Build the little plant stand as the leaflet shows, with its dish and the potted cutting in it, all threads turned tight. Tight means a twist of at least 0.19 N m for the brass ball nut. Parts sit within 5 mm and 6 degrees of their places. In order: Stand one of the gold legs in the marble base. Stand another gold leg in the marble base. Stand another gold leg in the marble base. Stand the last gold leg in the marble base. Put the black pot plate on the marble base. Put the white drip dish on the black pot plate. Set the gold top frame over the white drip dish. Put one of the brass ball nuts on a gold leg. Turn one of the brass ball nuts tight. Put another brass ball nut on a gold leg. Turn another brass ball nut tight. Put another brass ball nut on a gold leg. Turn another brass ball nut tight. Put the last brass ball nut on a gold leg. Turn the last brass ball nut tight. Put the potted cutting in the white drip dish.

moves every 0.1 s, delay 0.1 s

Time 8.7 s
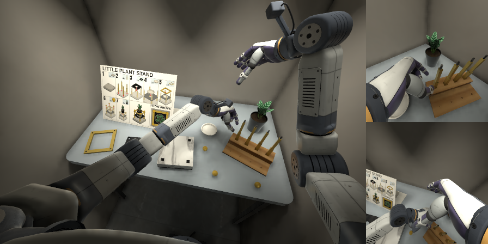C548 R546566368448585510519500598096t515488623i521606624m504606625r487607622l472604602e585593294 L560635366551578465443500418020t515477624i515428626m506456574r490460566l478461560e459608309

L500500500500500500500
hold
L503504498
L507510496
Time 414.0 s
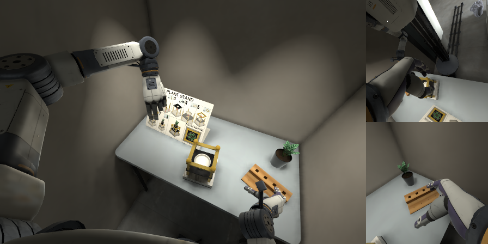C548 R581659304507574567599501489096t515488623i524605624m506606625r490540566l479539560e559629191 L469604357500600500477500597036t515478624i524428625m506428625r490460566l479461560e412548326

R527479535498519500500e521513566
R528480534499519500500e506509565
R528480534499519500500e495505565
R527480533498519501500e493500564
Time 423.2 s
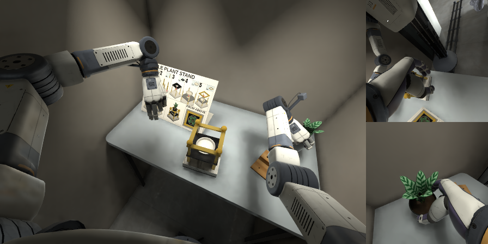C548 R634641354558579522535500406075t514502624i524593625m506590625r490540559l481538558e572606289 L469604357500600500477500597036t515478624i524428625m506428625r490460566l479461560e412548325

R483471496500483499500
R477472495500481499500
R474473495501480499500
R472474495501480499500
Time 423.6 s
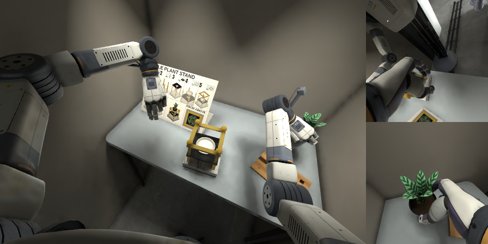C548 R627630353552578535556500417075t514502624i524593625m506590625r490540559l481538558e570616280 L469604357500600500477500597036t515478624i524428625m506428625r490460566l479461560e412548326

R472476496501481499500
R471477495500481499500
R469478495500481499500e501510483
R468479495501480500500
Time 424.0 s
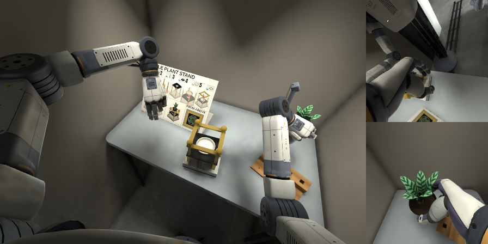C548 R614620351540577549578500437075t514502624i524593625m506590625r490540559l481538558e568622271 L469604357500600500477500597036t515478624i524428625m506428625r490460566l479461560e412548326

R468480496501481500500
R468481496501481500500
R467482495501480500500
R467482495501480499500
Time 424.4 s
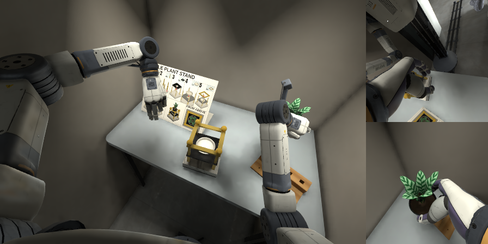C548 R600611350524577559592500462075t514502624i524593625m506590625r490540559l481538558e568626265 L469604357500600500477500597036t515478624i524428625m506428625r490460566l479461560e412548326

R467483495501481499500e501504493
R466484496501481500500e502503494
R466485496501480500500e500502496
R467485496501480500500e499502497
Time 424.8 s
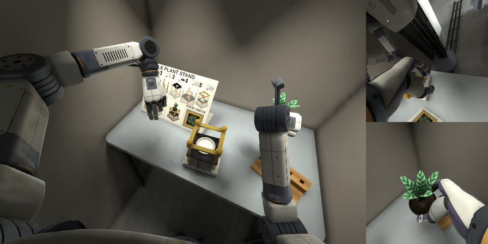C548 R583604348505576565600500494075t514502624i524593625m506590625r490540559l481538558e567628261 L469604357500600500477500597036t515478624i524428625m506428625r490460566l479461560e412548326

R466486496501480500500e499501498
R467486496501480501500e498500499
R467487496501481501500e498500500
R467489496501481500500e498500501
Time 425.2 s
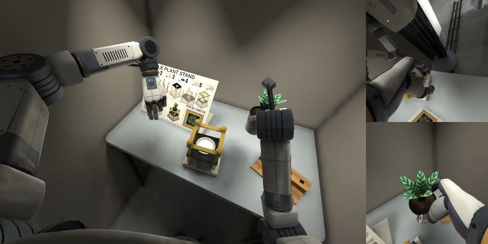C548 R570599346487575565598500519075t514502624i524593625m506590625r490540559l481538558e567628261 L469604357500600500477500597036t515478624i524428625m506428625r490460566l479461560e412548325

R467489497501480500500e507498503
R467490497501480501500e520494505
R469492497501480501500e529491506
R470494497501480501500e530489506
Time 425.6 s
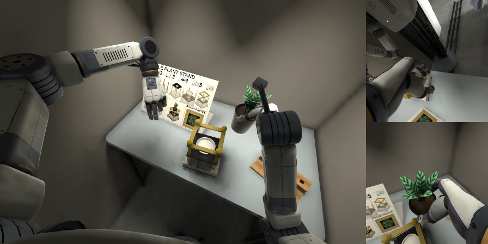C548 R555595345469574559589499546075t514502624i524593625m506590625r490540559l481538558e570627262 L469604357500600500477500597036t515478624i524428625m506428625r490460566l479461560e412548325

R470494498500480501500e522491505
R471496498500481501500e510495503
R471498498501481501500
R473501498501480501500
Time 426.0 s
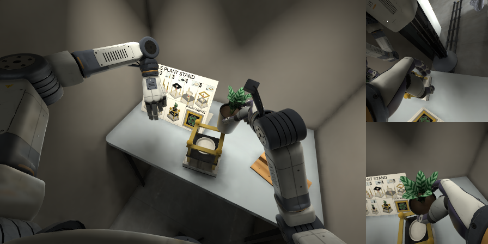C548 R540593343451574547569500572075t514502624i524593625m506590625r490540559l481538558e579624264 L469604357500600500477500597036t515478624i524428625m506428625r490460566l479461560e412548325

R476504498500480501500
R480508499500481501500
R483512500501482501500
R489514500501485501500
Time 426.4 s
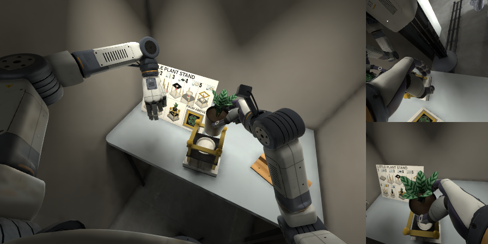C548 R529595342439573531546500589075t514502624i524593625m506590625r490540559l481538558e580625261 L469604357500600500477500597036t515478624i524428625m506428625r490460566l479461560e412548326

R495514500500489501500
R498508500
hold
hold
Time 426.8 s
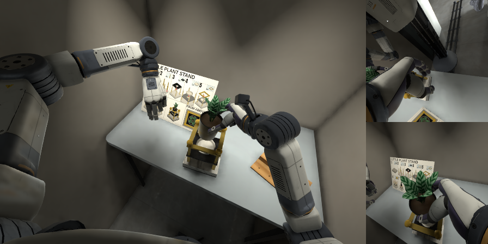C548 R527600342435573523534500594075t514502624i524593625m506590625r490540559l481538558e582625259 L469604357500600500477500597036t515478624i524428625m506428625r490460566l479461560e412548326

hold
R500504501499500497500
R499510501498499495500
R499517501497500495500
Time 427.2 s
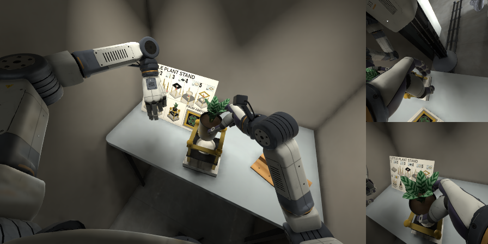C548 R527602342437575522534500594075t514502624i524593625m506590625r490540559l481538558e582625259 L469604357500600500477500597036t515478624i524428625m506428625r490460566l479461560e412548326

R500522501498500497500
R500526500
R500528500500500499500
R500527499
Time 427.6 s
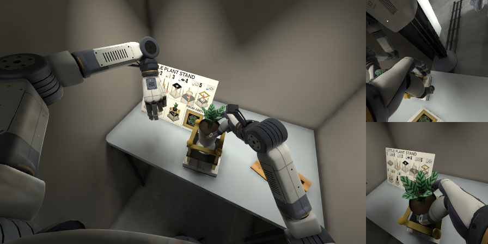C548 R526612343440577520533501594075t514502624i524593625m506590625r490540559l481538558e583626255 L469604357500600500477500597036t515478624i524428625m506428625r490460566l479461560e412548325

R500524499
R500518500
R500513500e503501492
R500506500e504500496
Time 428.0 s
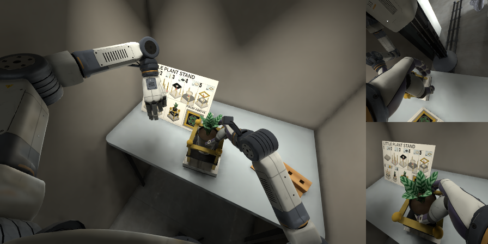C548 R526621343440578520533501594075t514502624i524593625m506590625r490540559l481538558e583629249 L469604357500600500477500597036t515478624i524428625m506428625r490460566l479461560e412548326

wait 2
R500500500t501512501i500494501m500495500l500499501
Rt499500500i500499500m500499500l500500501
Rt500498500i500502500m500502500l500501500
Rt500496500i500504500m500504500l500501500
Rt500491500i500510500m500512500r500500502
Rt501491499i499506500m500511500r500500504l500501501
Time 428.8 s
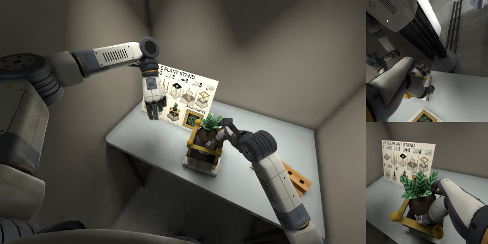C548 R526623343440578520533501594080t514499624i524595625m506592625r490540559l480538558e583629248 L469604357500600500477500597036t515478624i524428625m506428625r490460566l479461560e412548326

Rt501495500i500504500m500511500r500500504
Rm500511499r499501503l500501501
Rm500511499r500500502
Ri500502499m500511498r500500502
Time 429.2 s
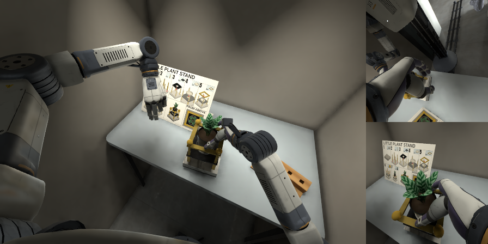C548 R526622343440578521533501594094t515490624i524601626m507598626r490541564l479539559e583629248 L469604357500600500477500597036t515478624i524428625m506428625r490460566l479461560e412548326

Rm499512498r500500502
Rm499512498
hold
R501500500m499501500
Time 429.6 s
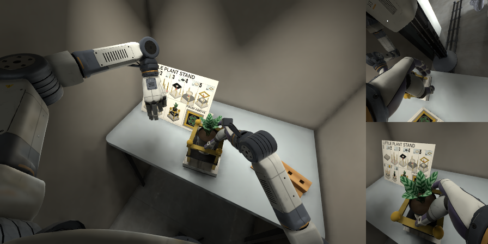C548 R526622343440578521533501594096t515491624i524599626m507609624r490540566l479539559e583629248 L469604357500600500477500597036t515478624i523428625m506428625r490460566l479461560e412548325

Rm499499501
Rm499497501
Rm499496501
Rm499495501
Rm499494501
Rm499494501
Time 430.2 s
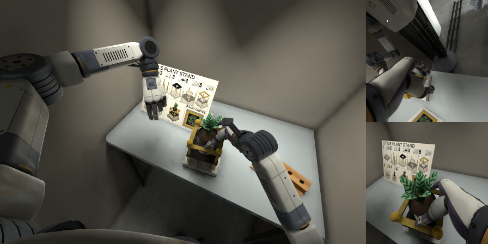C548 R527622343441578521533500594096t515491624i524599627m506607625r490540566l479539559e584629248 L469604357500600500477500597036t515478624i524428625m506428625r490460566l479461560e412548326

Rm499494501
R503497498
R509489496m499495501
R514481495m500499500
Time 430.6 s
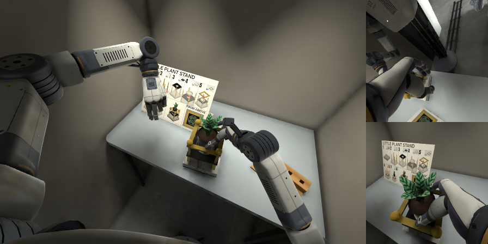C548 R528621342441578521533501594094t515491624i523599627m506601626r490540566l479539559e584628248 L469604357500600500477500597036t515478624i524428625m506428625r490460566l479461560e412548326

R517478494m501501500
R519476494m501502500
R521474495500502501500
R525472497500505501500
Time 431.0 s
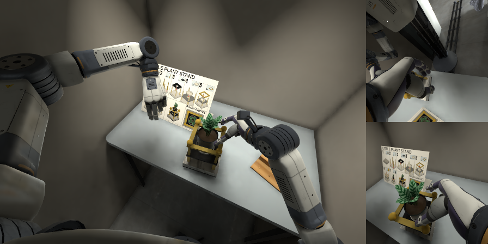C548 R535612340440578521534501594095t515491624i523599627m506602626r490540566l479539559e589626249 L469604357500600500477500597036t515478624i524428625m506428625r490460566l479461560e412548326

R532468501501508501500
R538468508501511501500
R541471514501514502500
R541476520501515502500
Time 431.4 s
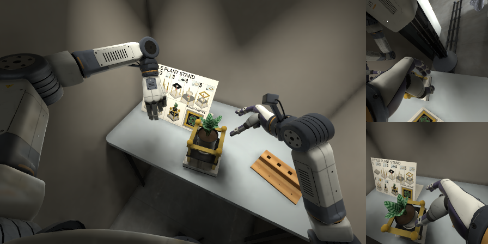C548 R552597343443576531549501587095t515491624i523599627m506602626r490540566l479539559e595621255 L469604357500600500477500597036t515478624i524428625m506428625r490460566l479461560e412548326

R541480525501515502500
R541483528502515502500
R541485529502515501500
R541486530502515501500
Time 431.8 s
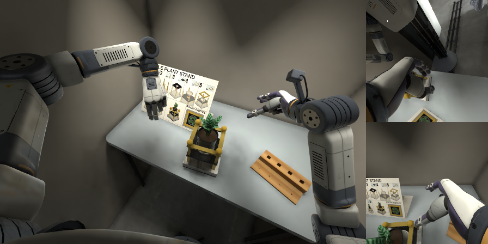C548 R567590353448574543564501576095t515491624i523599627m506602626r490540566l479539559e597618260 L469604357500600500477500597036t515478624i524428625m506428625r490460566l479461560e412548326

R540487530502514501500
R540487530502513501500
R540487529502511501500e507484516
R536488525501509501500
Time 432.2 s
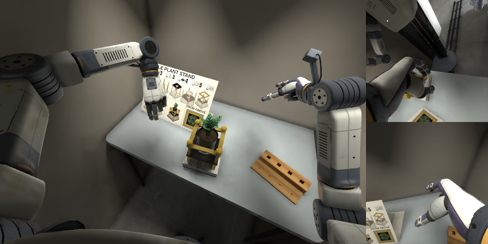C548 R585584366456572554578500563095t515491624i523599627m506602626r490540566l479539559e598612267 L469604357500600500477500597036t515478624i524428625m506428625r490460566l479461560e412548326

R528491518501506500500
R518494511501504500500
hold
hold
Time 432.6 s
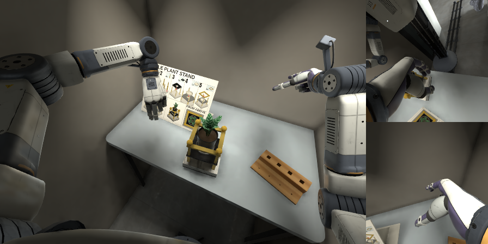C548 R595581373460571558583501556095t515491624i523599627m506602626r490540566l479539559e600607272 L469604357500600500477500597036t515478624i524428625m506428625r490460566l479461560e412548326

hold
hold
R500500500
hold
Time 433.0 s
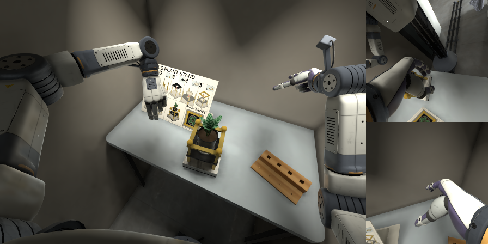C548 R595581373460571558583500556095t515491624i523599627m506602626r490540566l479539559e600607272 L469604357500600500477500597036t515478624i524428625m506428625r490460566l479461560e412548326

hold
hold
hold
hold
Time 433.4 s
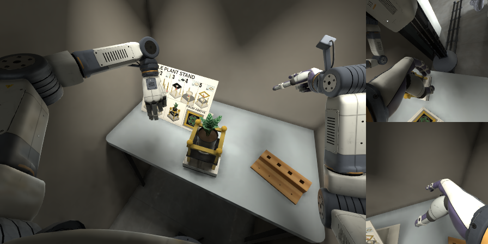C548 R595581373460571558583500556095t515491624i523599627m506602626r490540566l479539559e600607272 L469604357500600500477500597036t515478624i524428625m506428625r490460566l479461560e412548326

hold
hold
hold
hold
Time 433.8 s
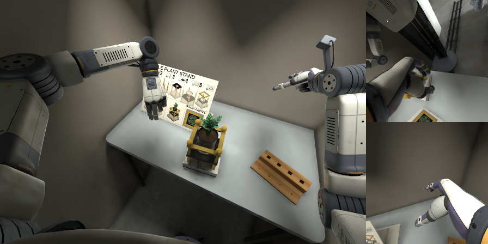C548 R595581373460571558583500556095t515491624i523599627m506602626r490540566l479539559e600607272 L469604357500600500477500597036t515478624i524428625m506428625r490460566l479461560e412548326

done
